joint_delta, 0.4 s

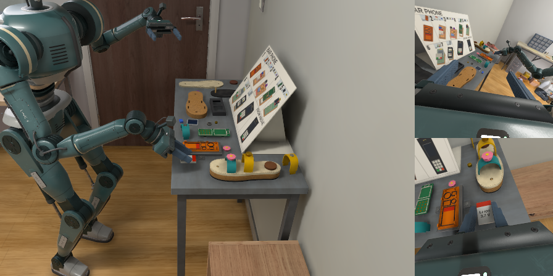R joints 26 12 -17 93 -159 63 -1, 625 -149 54, 74 27 -62, 34 -94 0, 34. L joints -30 48 58 118 125 -70 135, 353 384 266, 66 -72 -22, -72 -69 9, 110. Torso joints 414. Base. Camera 908 -1060 749, -20 81 -55, 96 26 5

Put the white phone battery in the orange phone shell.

R613537250495449501772496 L500500500499500500500500
